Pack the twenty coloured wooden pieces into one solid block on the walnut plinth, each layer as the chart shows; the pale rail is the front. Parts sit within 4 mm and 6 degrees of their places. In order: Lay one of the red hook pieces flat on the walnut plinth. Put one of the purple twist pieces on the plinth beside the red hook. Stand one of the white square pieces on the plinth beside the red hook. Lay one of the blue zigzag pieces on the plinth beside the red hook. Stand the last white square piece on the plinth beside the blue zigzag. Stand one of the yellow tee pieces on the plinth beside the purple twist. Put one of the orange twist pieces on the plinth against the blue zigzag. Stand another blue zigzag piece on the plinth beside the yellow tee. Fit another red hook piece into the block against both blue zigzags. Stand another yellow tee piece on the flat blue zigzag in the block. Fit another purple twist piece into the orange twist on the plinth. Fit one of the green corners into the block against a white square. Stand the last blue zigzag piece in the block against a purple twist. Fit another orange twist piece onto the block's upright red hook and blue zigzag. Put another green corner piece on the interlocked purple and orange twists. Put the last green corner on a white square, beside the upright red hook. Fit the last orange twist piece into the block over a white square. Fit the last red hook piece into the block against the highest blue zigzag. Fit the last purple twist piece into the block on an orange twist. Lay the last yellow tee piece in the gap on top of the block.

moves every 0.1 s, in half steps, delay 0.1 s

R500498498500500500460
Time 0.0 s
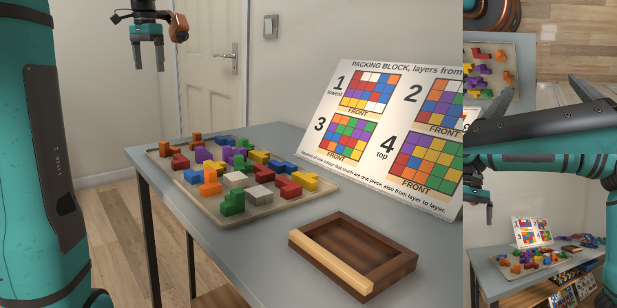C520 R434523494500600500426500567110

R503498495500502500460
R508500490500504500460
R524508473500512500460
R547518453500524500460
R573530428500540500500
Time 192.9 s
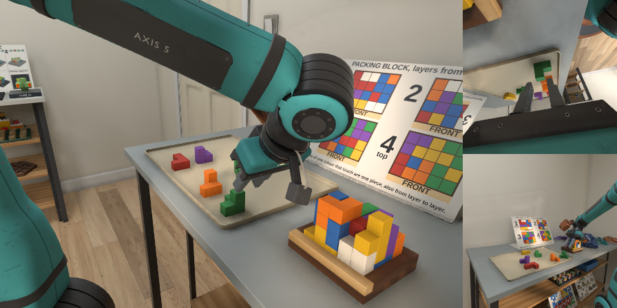C520 R506563375467577555414500448028

R478546534
R481540528
R485526521
R492512510
hold
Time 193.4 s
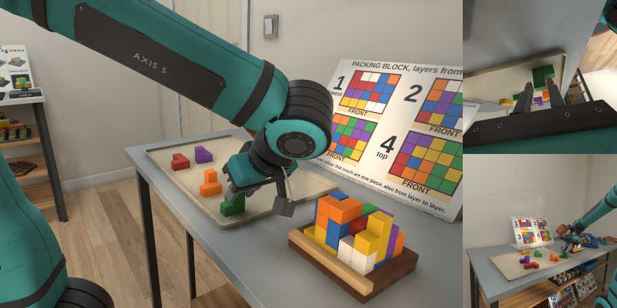C520 R502571381467577555414500448028

hold
hold
R500498498500500500472
hold
hold
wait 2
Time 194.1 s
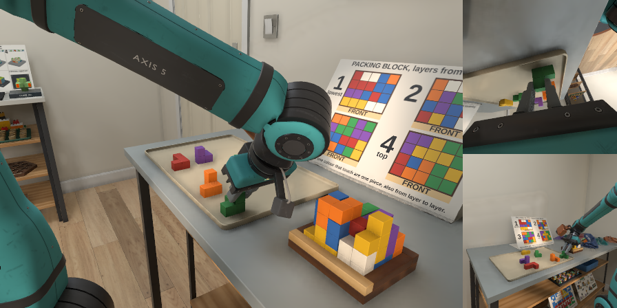C520 R502571381467577555414500448020

hold
R498492500
R498480500
R502452498498500498500
R507422493495500497500
R522392484484498489500
R538376475470498481500
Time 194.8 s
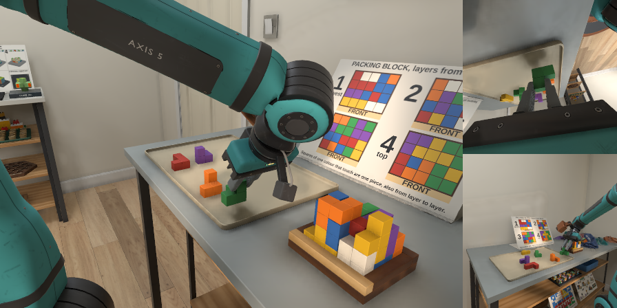C520 R503563381468578554414500449020

R562386461454498471500
R580406447441500464500
R595432439432500457500
R602450433427500454500
R604460433425498452500
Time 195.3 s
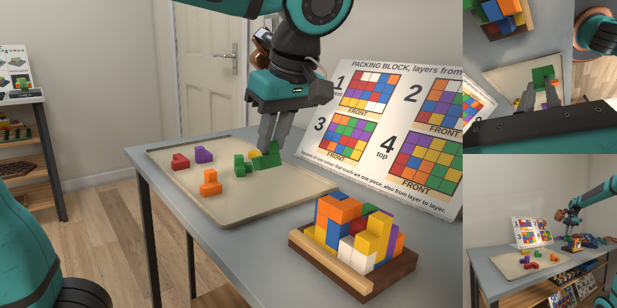C520 R517543371487597520415499448020

R606462433424498450500
R606462433424498450500
R604462433424498450500
R602476435425498452500
R597494440429496454500
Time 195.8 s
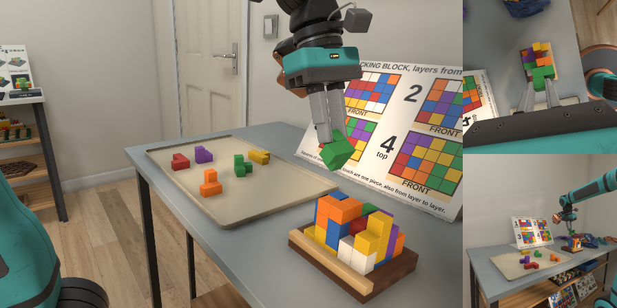C520 R539535357520592467415500448020

R583528451438496460500
R564556460452496468500
R540576475468498479500
R520578486481498487500
R507562493
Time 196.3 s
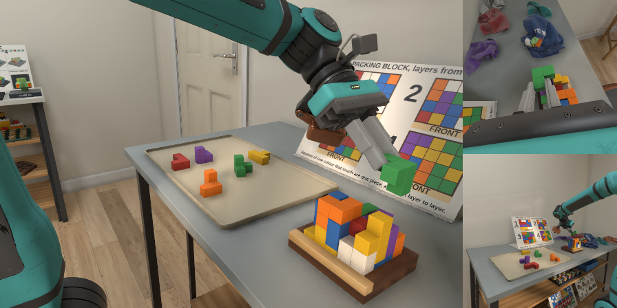C520 R555543349540566437416500447020

R499538496
R498518498
hold
hold
hold
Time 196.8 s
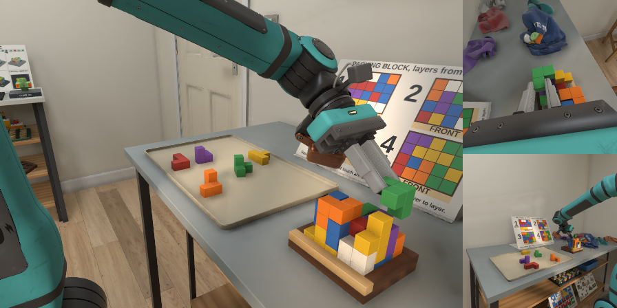C520 R555550348541564436416500446020

hold
R498500498
R500504500
R502508500
R502512500
R500512500
R498514498
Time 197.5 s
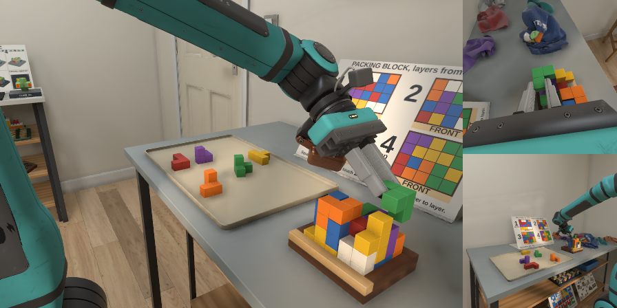C520 R556552348541564435416500446020

R498512498
R498514498
R498512500
R496512501
R496512501
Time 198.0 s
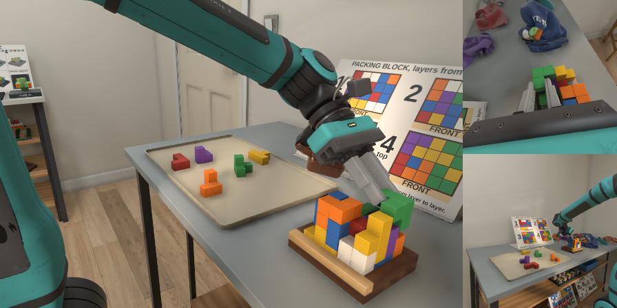C520 R555555348541564435416500446020

R496512499
R498510498
R498508498
hold
hold
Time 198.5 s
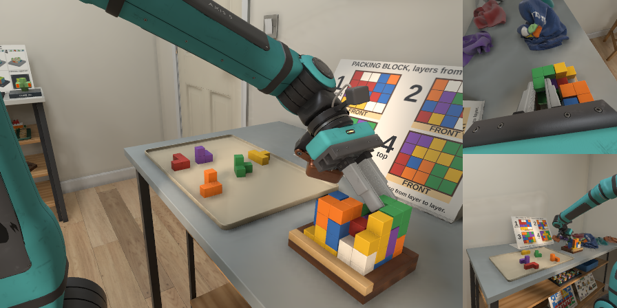C520 R555558348541564436416500446020

R498498500
hold
hold
R498498500500500500510
R498498498500500500507
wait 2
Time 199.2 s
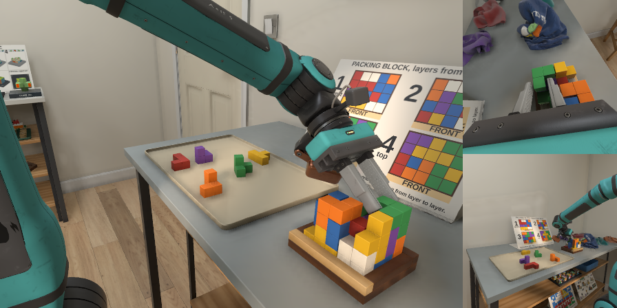C520 R555558348541564435416500446030

hold
R498498500
hold
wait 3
R495492505
R492486510
